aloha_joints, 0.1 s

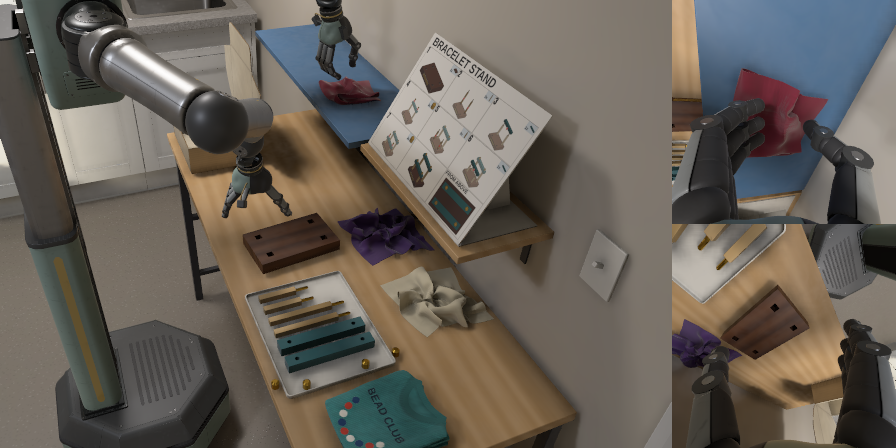R joints 87 70 -120 132 -49 -21 -10, 361 -247 205, 12 22 -97, -88 48 0, 126, tips 0 -76 145, 23 74 147, 0 74 147, -23 74 147. L joints 107 4 -116 60 -69 15 -23, 709 52 399, 24 1 -97, 96 17 24, 45, tips 0 32 145, 23 -30 147, 0 -30 147, -23 -30 147. Torso joints 933. Base. Camera 39 -1435 1113, 32 72 -61, 92 -39 3
[1.865, 0.072, -2.017, 1.039, -1.207, 0.255, -0.395, 0.35, 0.000, 0.032, 0.145, 0.023, -0.030, 0.147, 0.000, -0.030, 0.147, -0.023, -0.030, 0.147, 1.519, 1.215, -2.099, 2.296, -0.855, -0.361, -0.174, 1.00, 0.000, -0.076, 0.145, 0.023, 0.074, 0.147, 0.000, 0.074, 0.147, -0.023, 0.074, 0.147, 0.933, 0.000, 0.000, 0.000]

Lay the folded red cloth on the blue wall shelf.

[1.875, 0.111, -1.989, 1.138, -1.219, 0.218, -0.346, 0.36, 0.000, 0.032, 0.145, 0.023, -0.031, 0.147, 0.000, -0.031, 0.147, -0.023, -0.030, 0.147, 1.519, 1.218, -2.100, 2.298, -0.855, -0.362, -0.176, 1.00, 0.000, -0.075, 0.145, 0.023, 0.073, 0.147, 0.000, 0.074, 0.147, -0.023, 0.074, 0.147, 0.933, 0.012, 0.000, 0.002]
